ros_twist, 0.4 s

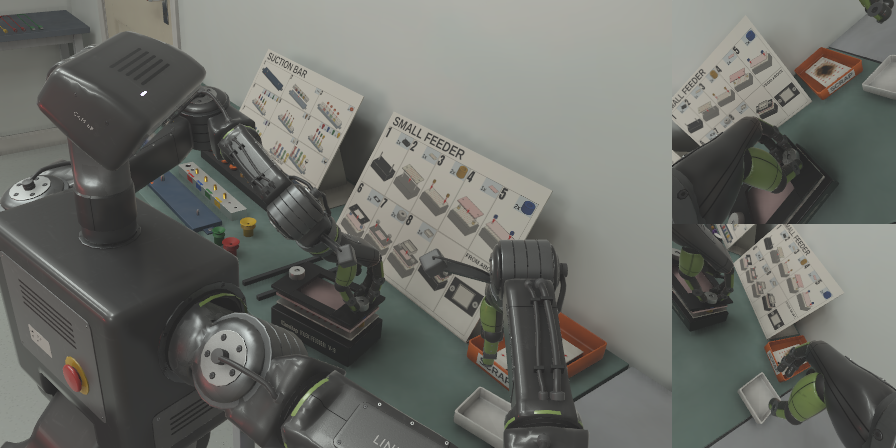R 381 -326 967, 1 0 -100, 91 42 1, 40, tips 15 19 124, 24 74 125, 6 74 125, -10 40 66, -21 40 59. L 395 -78 906, 5 0 -100, -97 23 -5, 13, tips 29 -34 122, 22 -68 125, 4 -57 123, -10 -42 56, -22 -42 51. Base. Camera -315 -624 1563, 66 56 -50, 67 -74 5

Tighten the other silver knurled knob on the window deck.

right_twist: {linear: {x: 0.002, y: -0.003, z: -0.002}, angular: {x: 0.00, y: 0.00, z: 0.00}}
right_gripper: {position: 0.040}
right_thumb: {thumb_x: 0.000, thumb_y: 0.000, thumb_z: 0.000}
right_index: {index_x: 0.000, index_y: 0.000, index_z: 0.000}
right_middle: {middle_x: 0.000, middle_y: 0.000, middle_z: 0.000}
right_ring: {ring_x: 0.000, ring_y: 0.000, ring_z: 0.000}
right_little: {little_x: 0.000, little_y: 0.000, little_z: 0.000}
left_twist: {linear: {x: 0.004, y: -0.003, z: 0.006}, angular: {x: -0.03, y: 0.11, z: 1.37}}
left_gripper: {position: 0.027}
left_thumb: {thumb_x: 0.030, thumb_y: 0.074, thumb_z: 0.022}
left_index: {index_x: 0.003, index_y: -0.059, index_z: 0.012}
left_middle: {middle_x: -0.004, middle_y: -0.033, middle_z: 0.006}
left_ring: {ring_x: 0.000, ring_y: 0.000, ring_z: 0.000}
left_little: {little_x: -0.001, little_y: 0.000, little_z: 0.003}
cmd_vel: {linear: {x: 0.000, y: 0.000}, angular: {z: -0.002}}
